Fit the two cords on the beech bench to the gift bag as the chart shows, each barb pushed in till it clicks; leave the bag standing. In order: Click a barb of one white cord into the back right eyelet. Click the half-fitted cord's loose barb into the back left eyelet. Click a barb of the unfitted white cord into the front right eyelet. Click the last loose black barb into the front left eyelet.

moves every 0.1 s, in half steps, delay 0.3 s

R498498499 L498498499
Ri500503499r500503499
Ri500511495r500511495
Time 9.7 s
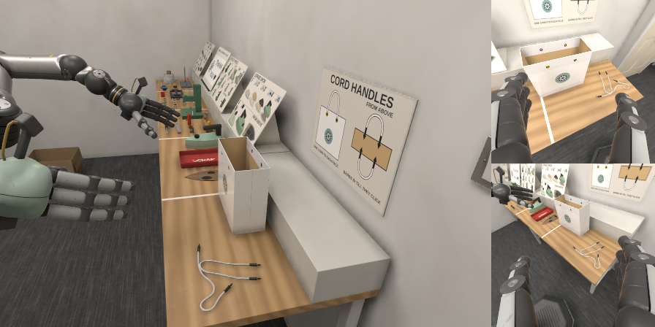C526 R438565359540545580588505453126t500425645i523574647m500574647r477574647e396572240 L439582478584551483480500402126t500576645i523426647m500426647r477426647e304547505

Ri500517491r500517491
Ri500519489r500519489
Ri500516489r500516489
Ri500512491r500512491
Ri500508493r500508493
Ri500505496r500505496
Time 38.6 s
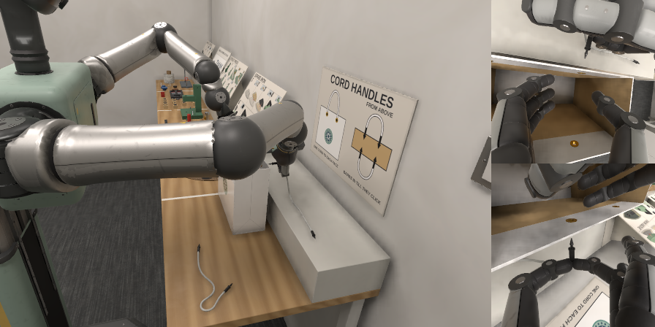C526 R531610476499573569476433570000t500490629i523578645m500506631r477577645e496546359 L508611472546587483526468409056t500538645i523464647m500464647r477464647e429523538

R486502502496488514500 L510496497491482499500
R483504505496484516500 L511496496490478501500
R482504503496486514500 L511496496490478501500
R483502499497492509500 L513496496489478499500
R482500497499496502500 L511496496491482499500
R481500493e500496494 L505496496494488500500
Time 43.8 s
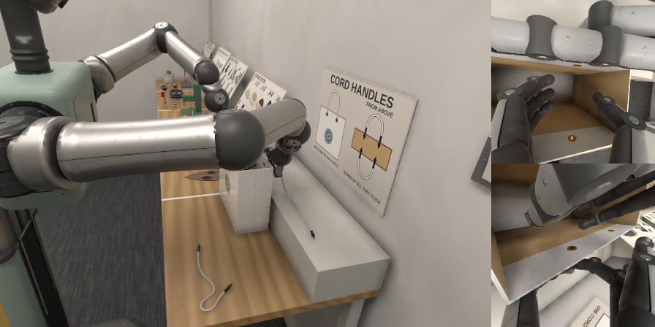C526 R524612476482574565475433570000t500490630i523593638m500507632r477585642e496545364 L508611470547586483526468409056t500538645i523464647m500464647r477464647e430523538

Rm500473478r500498501
R504498501t500517487m500473477r500498501
R516496504
R524496503t500518486i500499500m500472475r500498501
R527496498
R525496478m500471474r500497501
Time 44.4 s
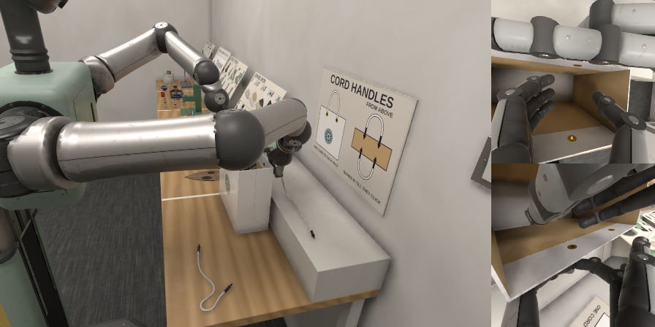C526 R525612476482574565475433570000t500490630i523590639m500507632r477581643e496545364 L508611470547586483526468409056t500538645i523464647m500464647r477464647e430523538

R520496450500502500500
R516496424501504502500
R518496407
R518500400501502502500
R519502398498502501500e492492433
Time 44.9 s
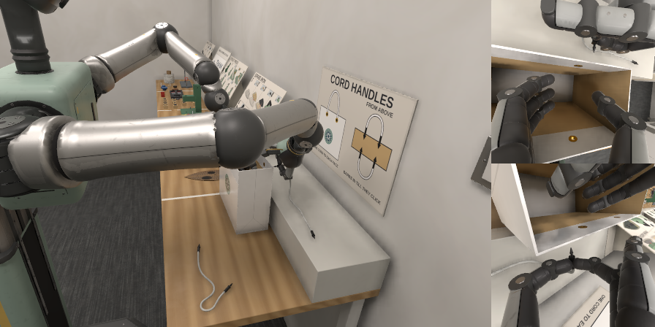C526 R533611468483574565477433570000t500490630i523585643m500507632r477578645e496544360 L508611471547586483526468409056t500538645i523464647m500464647r477464647e430523538

R511510400494502500500e489488443
R502522405487502498500e489488451
R491538415480502498500e491492465
R478550429475502495500e494492479
R468564445469502493500
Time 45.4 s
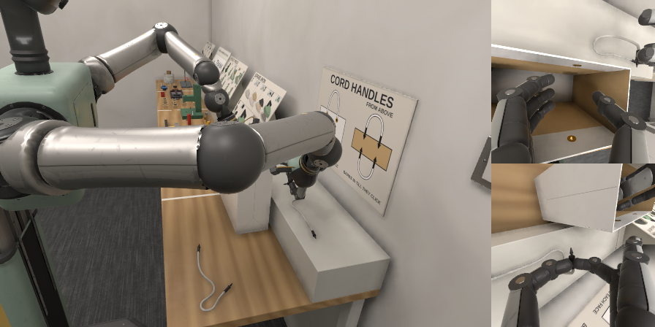C526 R537613443484576563478435573000t500490630i523584643m500507632r477578645e494543344 L508611470547587483526468409056t500538645i523464647m500464647r477464647e430523538

R462570459466502492500
R458574471464500492500
R457576476462500493500
R455576476462500493500
R455578476464500490500e511506557
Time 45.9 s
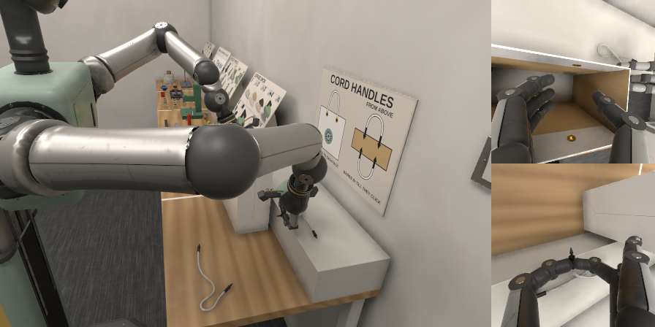C526 R531630427490590542477457587000t500490630i523584643m500507632r477578645e492541338 L508611470547587483526468409056t500538645i523464647m500464647r477464647e430523538

R458574477465500490500 L498498499
R463564480469502493500
R471552486475502495500
R483538493486500496500
R490530495493500498500
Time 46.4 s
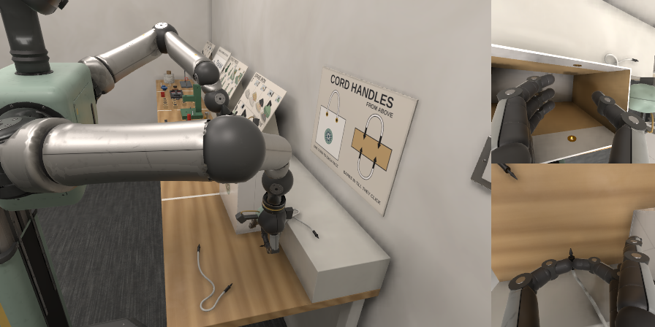C526 R519652419498600507475493597000t500490630i523584643m500506632r477578645e495544353 L508611470547587483526468409056t500538645i523464647m500464647r477464647e430523538

R494524495
R498522499
R498522499
R498518499
hold
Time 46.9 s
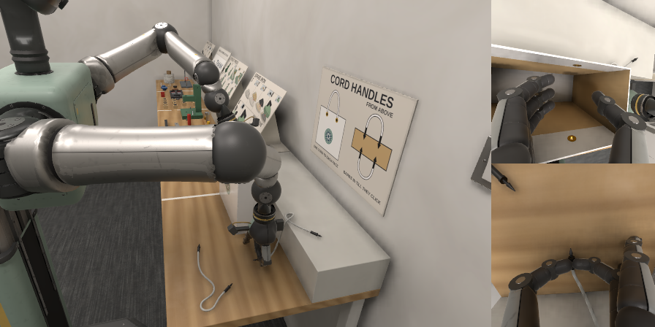C526 R516660418500600500475500597000t500490630i523584643m500507632r477578645e496548358 L508611470547587483526468409056t500538645i523464647m500464647r477464647e430523538

hold
hold
hold
Rt500510493i500500501m500484489r500499501
Rt500501500i500501500m500499500r500501500
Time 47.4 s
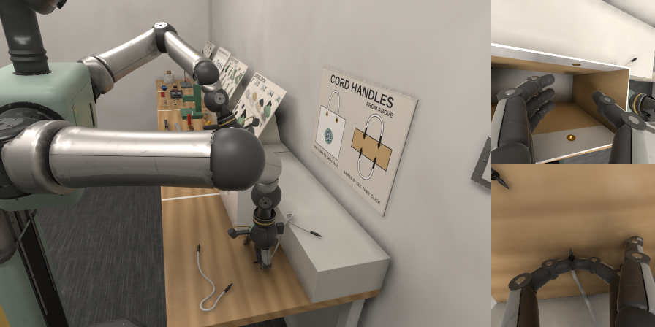C526 R517662418500600503475497597000t500490630i523586642m500507632r477581643e496550356 L508611470547586483526468409056t500538645i523464647m500464647r477464647e430523538

Rt500499500i500499500m500501500r500501500
Ri500498501r500499500
Rt500499499i500499501r500499500
Rt500498500i500501500m500502500r500501500
Rt500495500m500506500r500502499
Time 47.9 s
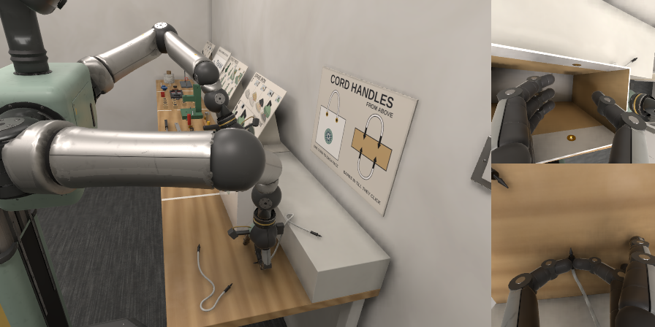C526 R517662418500600504475497597001t500489631i523587641m500507632r477582643e496550356 L508611470547587483526468409056t500538645i523464647m500464647r477464647e430523538

Rt500492499i500508495m500509499r500510495
Rt500492499i500513490m500509499r500514492
Rt500495499i500514488r500514491
Ri500510492r500513489
Ri500507494
